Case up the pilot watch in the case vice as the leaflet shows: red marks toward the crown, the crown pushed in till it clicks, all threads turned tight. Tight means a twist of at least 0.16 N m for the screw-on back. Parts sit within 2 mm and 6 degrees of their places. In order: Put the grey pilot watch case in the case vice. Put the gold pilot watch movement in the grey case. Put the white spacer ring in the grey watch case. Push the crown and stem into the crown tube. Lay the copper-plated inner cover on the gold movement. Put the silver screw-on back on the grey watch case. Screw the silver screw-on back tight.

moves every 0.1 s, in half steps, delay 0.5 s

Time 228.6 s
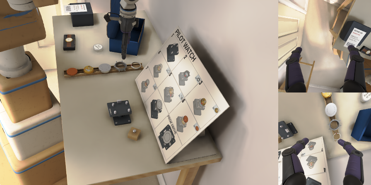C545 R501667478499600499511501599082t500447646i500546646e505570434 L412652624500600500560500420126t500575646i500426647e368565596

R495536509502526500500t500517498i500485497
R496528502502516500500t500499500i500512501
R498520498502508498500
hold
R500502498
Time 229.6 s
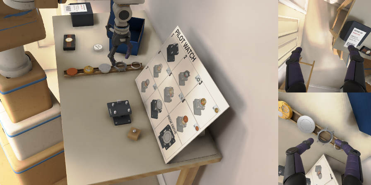C545 R496693490500600500570500571059t500461646i500537646e500591447 L412652624500600500560500420126t500575646i500426647e368565596

R499494494
hold
hold
hold
hold
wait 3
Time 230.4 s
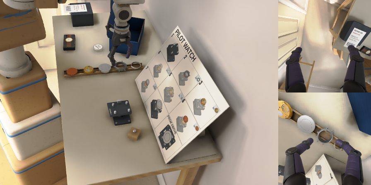C545 R496693490500600500570500571063t500460646i500540646e500591446 L412652624500600500560500420126t500575646i500426647e368565596

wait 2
R499510496e495504509
R500522498500502502500e492512513
R498528498
R498528498
R500522498
R499514496
R499504496
hold
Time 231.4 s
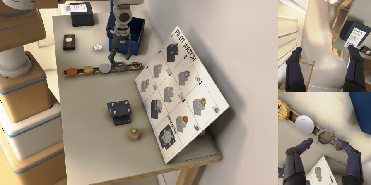C545 R496695490500600500571500571063t500460646i500540646e500592447 L412652624500600500560500420126t500575646i500426647e368565596

hold
Rt500510500i500490500
Rt500504500i500494500
Rt500509498i500487498
Rt500513497i500480496
Rt500514497i500480496
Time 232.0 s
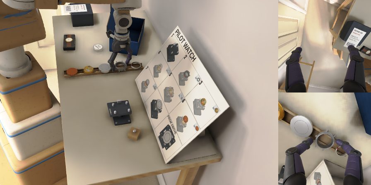C545 R496701491500600500571500571063t500460646i500540646e498596448 L412652624500600500560500420126t500575646i500426647e368565596

Rt500514497i500480496
Rt500514497
hold
hold
R500480498500498500500
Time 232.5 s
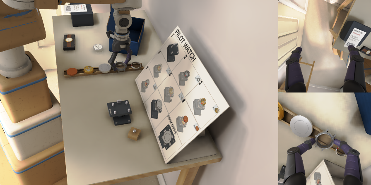C545 R496701491500600500571500571049t500466646i500533646e498596448 L412652624500600500560500420126t500575646i500426647e368565596

R499460496500492500500
R500440484500476500500
R500432468500460500500
R502436439500446500500e528440450
R503454411500438500500e530448432
R504474393500434500500
R506490388498434502500e523494408
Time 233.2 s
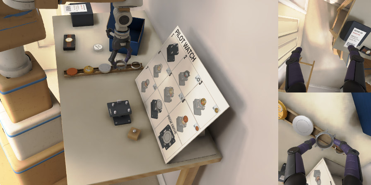C545 R496697491500600500569500572049t500467646i500533646e499593447 L412652624500600500560500420126t500575646i500426647e368565596

R506498386498432502500e515504399
R504498389498434500500e506506392
R504498391500436500500e499506395 Le510498499
R503500395498438500500e491510396
R502500407498444500500e484510409
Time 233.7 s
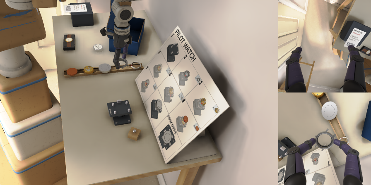C545 R497684474500600501527499596049t500467646i500533646e507580431 L412652624500600500560500420126t500575646i500426647e368565596

R503500415500448500500
R502500425500454500500e476506424
R502504435500460498500e475510435
R501508447498468498500
R501512458498474500500
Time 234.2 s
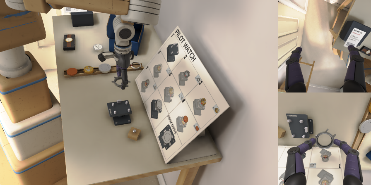C545 R498684445500600501468499595049t500467646i500533646e508582402 L412652623500600500560500420126t500575646i500426647e368565596

R499516474498484500500
R498516488500490500500
R499510496
hold
hold
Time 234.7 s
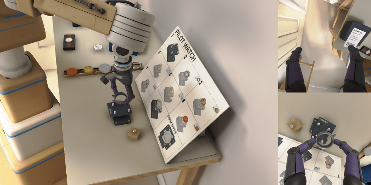C545 R499685427500600500434499575049t500467646i500533646e502584382 L412652623500600500560500420126t500575646i500426647e368565596

hold
hold
hold
R496496502
hold
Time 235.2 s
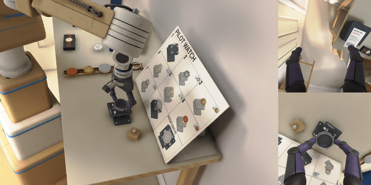C545 R500689423499600500428500569049t500467646i500533646e500585380 L412652623500600500560500420126t500575646i500426647e368565596

hold
R498498500
hold
hold
hold
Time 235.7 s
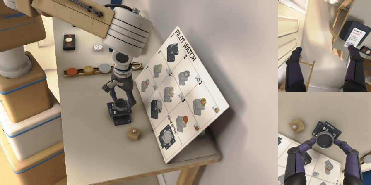C545 R499689423499600500428500569049t500467646i500533646e501585381 L412652623500600500560500420126t500575646i500426647e368565596

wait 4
R498500498
R500504498500498498500
R500506500
R498506500
R498506498
R498506498
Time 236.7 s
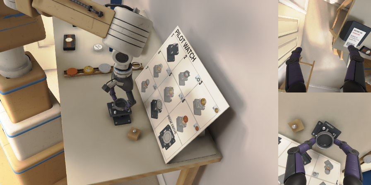C545 R499689424499600500428500569049t500467646i500533646e501585381 L412652623500600500560500420126t500575646i500426647e368565596

R498506498
R498506498
R498504500i500479495
R498502500
hold
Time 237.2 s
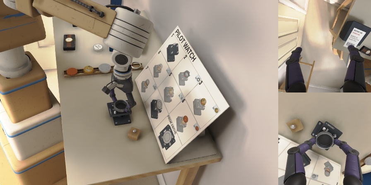C545 R499691424500600500427500569049t500467646i500533646e501586382 L412652623500600500560500420126t500575646i500426647e368565596

hold
hold
Rt500507499i500489498
Rt500499500i500499500
Rt500498500i500502500
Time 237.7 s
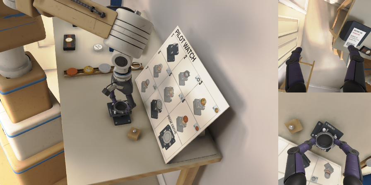C545 R499693424500600500427500569049t500467646i500533646e501587382 L412652623500600500560500420126t500575646i500426647e368565596

Rt500496500i500504500
Rt500495500i500507500
Rt500495500i500507500
Rt500497500i500507500
Rt500499500
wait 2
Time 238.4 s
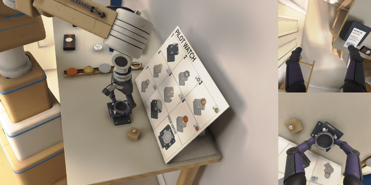C545 R499693424500600500427500569055t500463646i500535646e501587382 L412652623500600500560500420126t500575646i500426647e368565596

R498492498t500487500i500515500
R498482498i500517500
R498470498i500511500
R498460498i500501500
R500464500i500497500
Ri500497500
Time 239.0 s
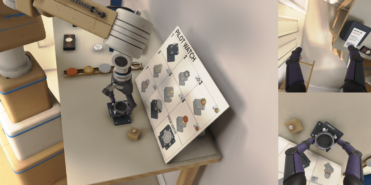C545 R499693424500600500427500569066t500459646i500542646e501587382 L412652623500600500560500420126t500575646i500426647e368565596

R498494498
R498498498
hold
Rt500499500i500501500
Rt500493501i500506501
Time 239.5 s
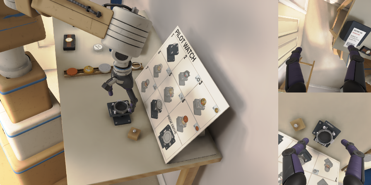C545 R499686424500600500427500569091t500447646i500555647e500584380 L412652623500600500560500420126t500575646i500426647e368565596

Rt500490502i500513501
Rt500486501i500517500
Rt500487499i500514499
Rt500490498
Rt500494499
hold
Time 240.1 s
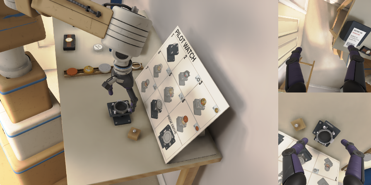C545 R499686424500600500427500569094t500444646i500555647e500584380 L412652623500600500560500420126t500575646i500426647e368565596

hold
R488498514500502500500t500513500i500487500
R476498533500508500500
R463498555500522500500t500510499i500489499
R451498573502536500500t500507499i500489499
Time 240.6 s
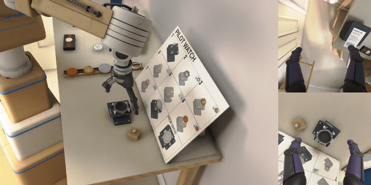C545 R499686424500600500427500569126t500426646i500574646e500584380 L412652623500600500560500420126t500575646i500426647e368565596

R443498588502544500500t500506500i500488500
R436500595500550502500t500506500i500487500
R434498597500552502500t500506500i500487497
R432498597502554500500t500507500i500487492
R435500593502552500500t500508500i500486485e488518627
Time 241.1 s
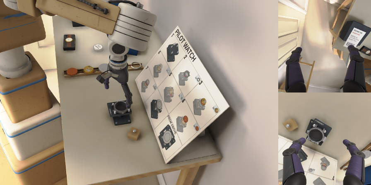C545 R495686430500600500433500574107t500438646i500561647e503585387 L412652623500600500560500420126t500575646i500426647e368565596

R439500590500550502500t500508499i500495493e479510620
R442500584500546502500t500509496i500496494
R449502573502540500500t500509492i500498496e467508591
R456508562502536500500t500509489e466504579
R464514551502532500500t500504493e468506563
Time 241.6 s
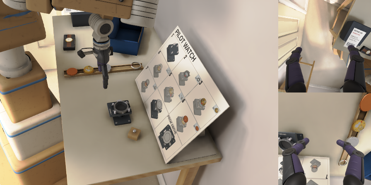C545 R478686457500600500475500597073t500449646i500539641e508591418 L412652624500600500560500420126t500575646i500426647e368565596

R473524538502526500500t500503495
R483530522502520500500t500502497
R493530509502512500500t500503496
R498522500500506500500t500502500i500498499
R500510498t500503502i500494498
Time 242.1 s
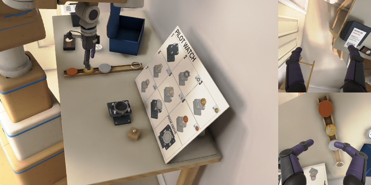C545 R464688478500600500513500599051t500464636i500532631e500593445 L412652624500600500560500420126t500575646i500426647e368565596

Rt500501499i500501500
R499498496502500500500t500500497
R499498496
hold
hold
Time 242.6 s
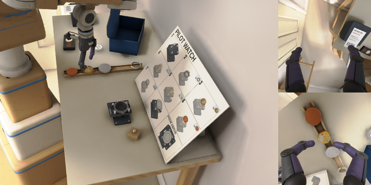C545 R461695482500600500526500597048t500467632i500531630e495599452 L412652624500600500560500420126t500575646i500426647e368565596

hold
hold
hold
hold
hold
R499498496
hold
R499498496
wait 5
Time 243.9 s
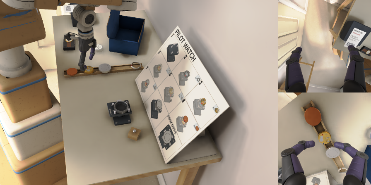C545 R461696482500600500526500597048t500467630i500532630e496599451 L412652624500600500560500420126t500575646i500426647e368565596

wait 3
R499510496
R501520496
R501526496
R500526498
R500522498
R498514496
hold
R500500498500502500500
hold
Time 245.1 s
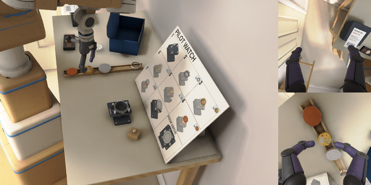C545 R462699482500600500526500597048t500467630i500532630e495602451 L412652624500600500560500420126t500575646i500426647e368565596

Rt500510500i500490500
Rt500502500i500496499
Rt500502500i500497500
Rt500504500i500495501
Ri500496501
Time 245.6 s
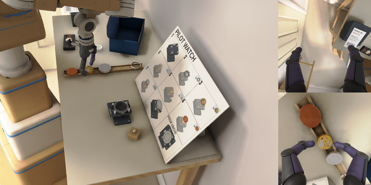C545 R462703482500600500526500596048t500467630i500532630e494605451 L412652624500600500560500420126t500575646i500426647e368565596

Ri500495500
Rt500500499i500498499
Rt500502498i500494497
hold
Rt500504499
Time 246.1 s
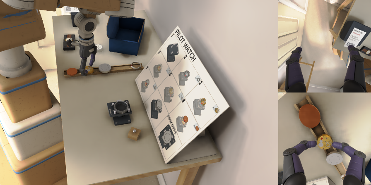C545 R462703482500600500527500596039t500471630i500527630e494605451 L412652624500600500560500420126t500575646i500426647e368565596

Ri500494498
Ri500493498
Rt500505498i500492497
R499488496500498500500
R499470496500494500500
R503448492502484500500t500506498i500491497
R508430483500468500500e523444493
R521428463500452500500e533432476
R540442436500442500500
R554464414500436500500
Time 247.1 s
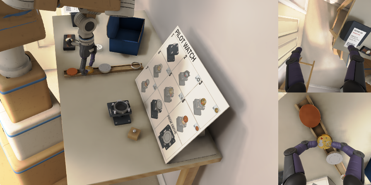C545 R462703482500600500527500596034t500474630i500525630e494604451 L412652624500600500560500420126t500575646i500426647e368565596

R558484404498434500500
R562494399498434500500
R562496399498434500500
R560498402500434500500
R557498408500436498500
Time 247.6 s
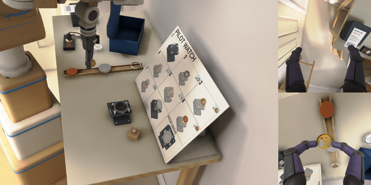C545 R466687475500600501494499600034t500474630i500525631e501591444 L412652624500600500560500420126t500575646i500426647e368565596

R554498414500440498500
R548500419498444498500
R545500428498450498500
R538502437500456500500e472506425
R532506448500464500500e475512443
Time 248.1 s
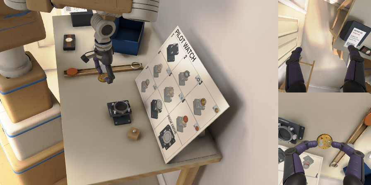C545 R481685452499600500443499582034t500474630i500525631e509586412 L412652624500600500560500420126t500575646i500426647e368565596

R526512454500470498500e480508456
R516514470500478498500e490506483
R508516483498486498500e498510496
R501514494e503508506
R498506500500498500500
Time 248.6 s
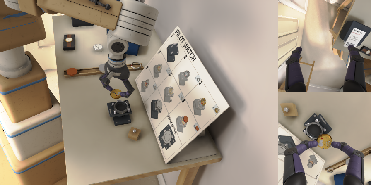C545 R494686432500600500411500545034t500474631i500525631e503584387 L412652623500600500560500420126t500575646i500426647e368565596

R498498500
hold
hold
hold
hold
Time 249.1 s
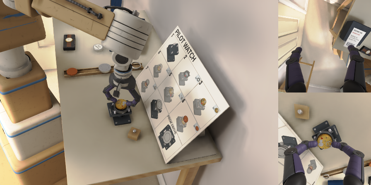C545 R500690423500600500403500526034t500474631i500525631e500586381 L412652623500600500560500420126t500575646i500426647e368565596

R498498502
hold
hold
hold
hold
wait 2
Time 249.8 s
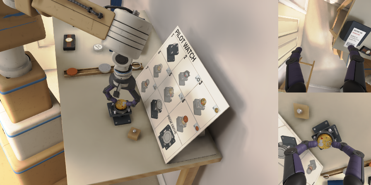C545 R500690423500600500403500525034t500474631i500525631e501586381 L412652623500600500560500420126t500575646i500426647e368565596

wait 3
R498500500
R498504500
R498506500500502500500
R498508498
R498508498
R498508498
R498506498
R498504500
hold
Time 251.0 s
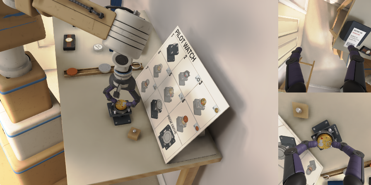C545 R500692424500600500403500526034t500474631i500525631e501587382 L412652623500600500560500420126t500575646i500426647e368565596

hold
hold
Rt500503499i500495498
Rt500500501i500499500
Rt500498500i500502500
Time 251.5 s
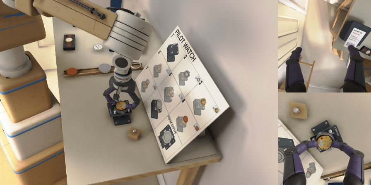C545 R500694424500600500404500526034t500474630i500525631e501588382 L412652623500600500560500420126t500575646i500426647e368565596

Rt500495500i500505500
Rt500492501i500508500
Rt500493501
Rt500494500i500506500
Rt500499499i500502500
Rt500501499
Ri500499500
R498488500500502498500
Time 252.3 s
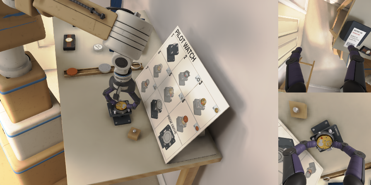C545 R500694424500600500404500526041t500470630i500528631e501588382 L412652623500600500560500420126t500575646i500426647e368565596

R499472504500506498500t500501500
R503464522500520500500
R509466551500538500500
R514474581500554500500
R517484601500566500500
